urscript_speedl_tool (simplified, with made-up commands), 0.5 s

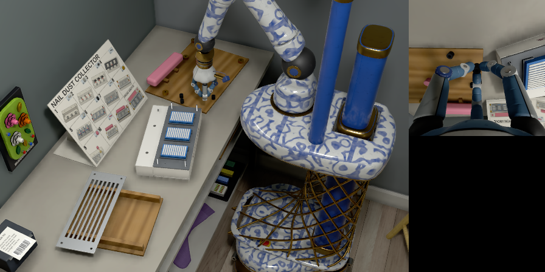R -16 1380 1600, -1 100 1, -85 0 -53, 11, tips 0 -13 145, 12 7 145, -11 6 145. Base. Camera 1462, -1 71 71, 100 1 0

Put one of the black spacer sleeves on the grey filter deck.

speedl(in_tool([0.063, 0.220, -0.062, -0.01, 0.00, 0.11]), a=5)
rq_move(255)
set_thumb([0.000, 0.000, 0.000])
set_index([0.000, 0.000, 0.000])
set_middle([0.000, 0.000, 0.000])
set_base([0.000, 0.000, 0.000])
